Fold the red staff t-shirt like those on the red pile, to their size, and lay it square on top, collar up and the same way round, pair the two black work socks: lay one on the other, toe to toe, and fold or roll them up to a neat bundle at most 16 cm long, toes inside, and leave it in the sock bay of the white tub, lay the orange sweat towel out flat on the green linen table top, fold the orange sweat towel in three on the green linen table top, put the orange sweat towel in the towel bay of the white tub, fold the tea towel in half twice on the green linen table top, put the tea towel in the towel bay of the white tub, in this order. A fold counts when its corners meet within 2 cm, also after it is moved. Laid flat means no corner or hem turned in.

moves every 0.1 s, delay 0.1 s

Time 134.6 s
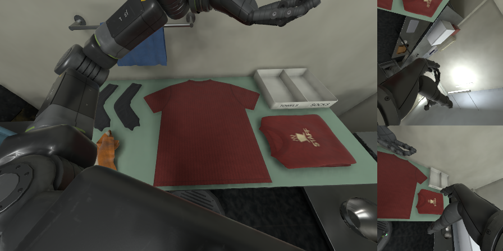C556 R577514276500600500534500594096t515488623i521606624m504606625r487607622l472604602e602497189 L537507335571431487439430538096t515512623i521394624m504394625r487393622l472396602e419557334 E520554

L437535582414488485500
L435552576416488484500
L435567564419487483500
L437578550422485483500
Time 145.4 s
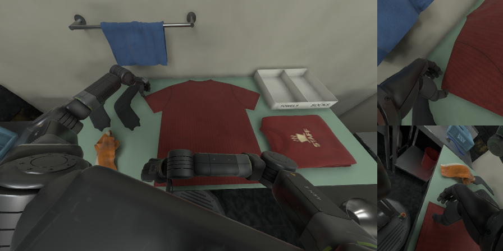C556 R464638277501600500401501513037t515521624i521573626m504573625r488573622l472576609e564607278 L429638403500600500479500402043t515483624i521424626m504424625r488423622l472421609e391586307 E520554

R502509499 L502508499
R502510499 L502510499
R502511499 L502510498
R502508499 L502508499
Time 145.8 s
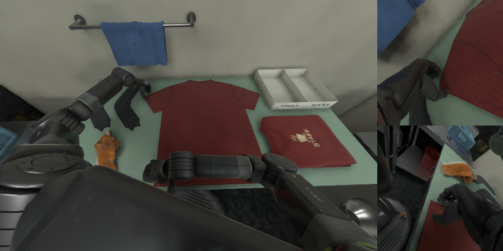C556 R464641277501600500401501513037t515521624i521573626m504573625r488573622l472576609e565609277 L429641403500600500479500402043t515483624i521424626m504424625r488423622l472421609e392588307 E520554

R501506499 L502505499
L501502499
hold
hold
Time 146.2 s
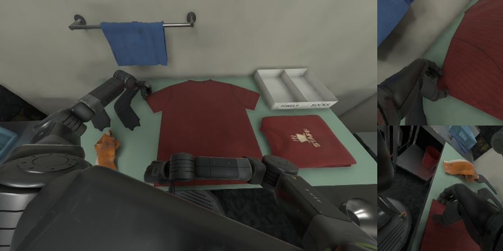C556 R464644277501600500401501513037t515521624i521573626m504573625r488573622l472576609e565609276 L430644402500600500479500402043t515483624i521424626m504424625r488423622l472421609e393589307 E520554

hold
R501500499 L501500499
R501502499 L501501500
hold
L501500499
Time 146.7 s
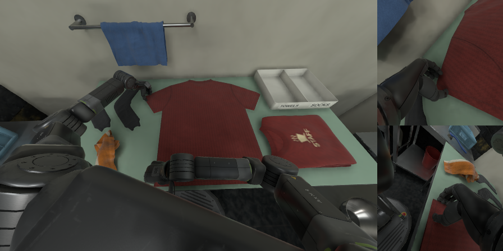C556 R465644276501600500401501513038t515521624i521573626m504573625r488573622l472576609e566610276 L430644402500600500479500402043t515482624i521424625m504424625r488423622l472421609e393589307 E520554

R501500500
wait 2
R502500500t500503500i500497500m500499500r500495500l500495500 L500501499t500497500i500502500m500501500r500505500l500505500
R503501499t501509498i500494499m500497499r500494500l500493500 Lt501488498i500506499m500503499r500507500l500506500
R504501499t502519495i500489497m500494498r500494500 Lt501478495i500512498m500506499l500505500
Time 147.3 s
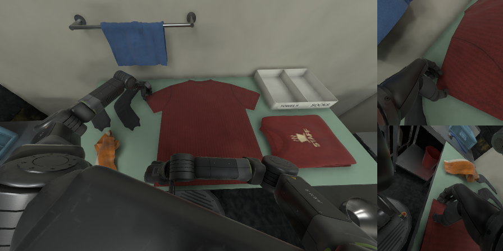C556 R465644277501600500401501513037t515521624i521573626m504573625r488573622l472576609e566610276 L430644403500600500479500402043t515482624i521424625m504424625r488423622l472421609e393589307 E520554

Rt503528491i500485496m500491498l500496500 Lt502471492i500516497m500508498r500503500l500504500
R503500499t502524492i500488497r500497500 Lt502478493i500514497m500508498r500503500l500504500
R503499499t501515495i500491498m500494499r500496500l500496500 Lt501486495i500511497m500508498r500505500l500506500
R503499499i499492498m500495499r500495500l500495500 Lt500494498i500507498m500507499r500507500l500506500
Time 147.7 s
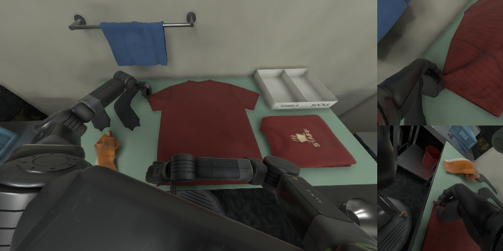C556 R466645276501600500401501513003t517544618i521559623m504565623r488566622l472568609e567610275 L429645402500600500479500402003t517455618i521439623m504433623r488431622l472429609e393589307 E520554

R503499499t501509497i499491497m500495499r500495500l501495500 Lt500495499i500507499m500505500l500505500
R504499499m500496500r500496500l501496500 Lt500494498i499508498m500504500r500505500l500504500
R504499499t501510496i500489497m500496500r500497500l500497500 L501499500t500493498i499509498m500504500r500504500l500504500
R504499499t501510496i500488497m500496499 Lt500492497i499510497m500504500r500504500l500504500
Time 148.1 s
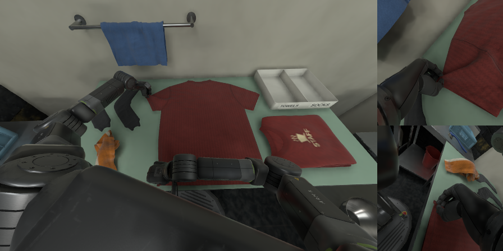C556 R466645276500600500401500513000t516546619i520560624m504561623r488561622l472563609e568610275 L430645402500600500479500402000t517453618i521440623m504439623r488437622l472435609e393589307 E520554

R503500499t501512495i500487496m500495499r500497500l500498500 Lt501491497i500511497
R503500499t501514494i499486495m500495498r500497500l500497500 Lt501488495i500512496m500505499r500503500l500503500
R503500499m500495498 Li500513496
R504500499t501515493i499485495m500494498r500498500 Lt501487494i499514495m500506498r500502500l501502500
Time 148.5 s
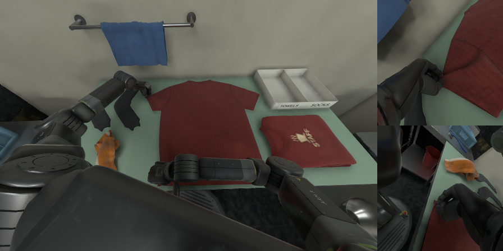C556 R468644276500600500401500513000t517545620i521560625m504559624r488557622l472559609e569610275 L430644403500600500479500402000t517453619i521441624m504441624r488442622l472440609e393589307 E520554

R504500500t502515493l500499500 Lt501486494r500502500l501502500
Rr500498500 Li499514495
Rt502517492i500484494m501494498l500498500 Lt501485493i500515495m500506498r500502500l500502500
hold
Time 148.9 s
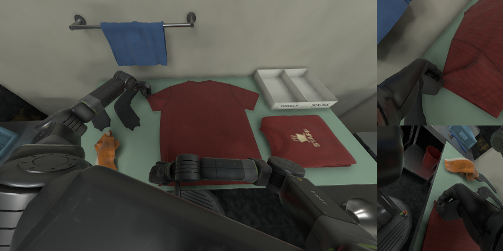C556 R468644276500600500401500513000t516545620i520559625m504558624r488556622l472557609e570610275 L430644403500600500479500402000t517453620i520441625m504442624r488445622l473443609e393589307 E520554

Ri500483494r500498499 Li499516494
Lt501484493m501506498r500501500l500501500
Rm500493498
Rt501518492l500499500 Lt501483492i499516494m501507497r500501500l500501500
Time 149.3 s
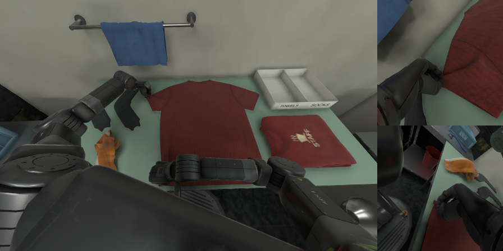C556 R468644276500600500401500513000t517545621i522559625m504557624r488554622l472556609e570610275 L430644403500600501479501402000t517453620i521441625m504443625r488446622l473444609e393589307 E520554

Rm500493497 Lr500501500l500501500
Rt501519491i498483493r500498500 Li500517494l500501500
Ri498482493m500493497l501499500 Lr500501500
Rt502519491 Lm500507497l500501500
Lt501482491i498517493
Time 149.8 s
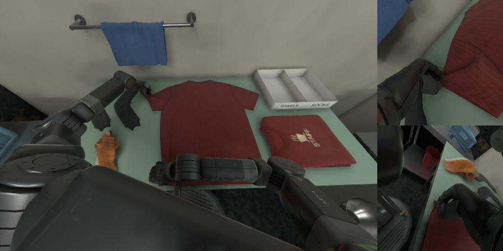C556 R469644276500600500401500513000t516545621i520559626m504557625r488553622l473554609e570610275 L429644403500600501479501402000t518453621i522441626m504444625r488448622l472446609e393589307 E520554

Rm501493497r500499500l500499500 Lm500507497r500501500
Rt502520491i500481493
Rr500498500 Lm501507497
Rt502520490m501492496
Rt502521489l500499500
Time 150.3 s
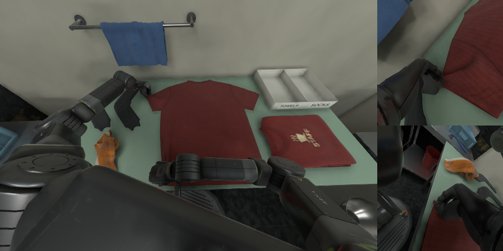C556 R468644276500600500401500513000t516545622i522559626m504557625r487552622l473553609e570609275 L429644403500600501479501402000t517453621i521441626m504444625r488448622l472446609e393589307 E520554

Ri497483493m500491496
L501500499
R502497499500500501500 L502491499500501501500
R502493499500500502500r500498499 L503481499501501502500i499518493
R503490500500500503500 L505472500502501503500
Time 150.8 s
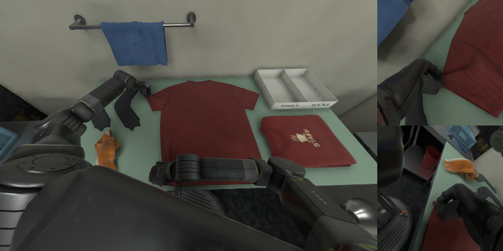C556 R469644276500600500401500513000t514546621i523555625m503556625r487551622l472552609e570609274 L430643402499600500478500402000t517453621i521441626m504444625r488449622l472446609e393589307 E520554

R503489499500499504500 L507470499502500503500
R504490499500499504500t504520490l500499500 L509470499502500502500t501481491m500507497l500501500
R504490499500499503500 L511471499502500502500
R505491500500500503500 L514473499502501502500
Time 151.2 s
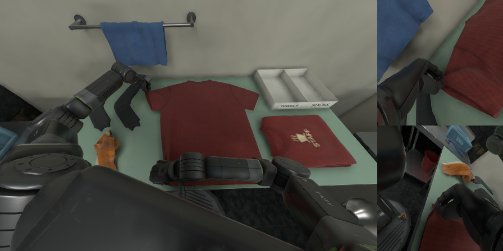C556 R469640276495600500401495512000t514547621i522553625m503556625r487550622l472552609e572609274 L432632402496600503478502403000t517453621i521441626m504444625r488449622l472447609e391586308 E520554

R506490500500500503500 L516474500502501503500r500501500
R507491499500500504500 L518475500502501503500m501508496
R508491499500499504500t504520490 L520475499502500502500
R508492500500499503500 L522476499502500502500
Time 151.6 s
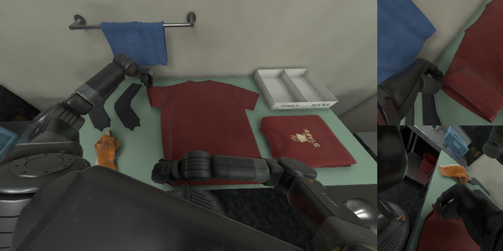C556 R472637276491600500401491512000t514547621i522553625m503556625r487550622l472551609e576608273 L438622403492600506477504403000t517453621i521441626m504444625r488449622l472447609e393584310 E520554

R508492500500499503500 L523477499502500502500
R509493499500500503500 L525479500502501503500
R510493499500500503500 L526480500502501503500e513496512
R510493499500500503500 L529481499502501503500
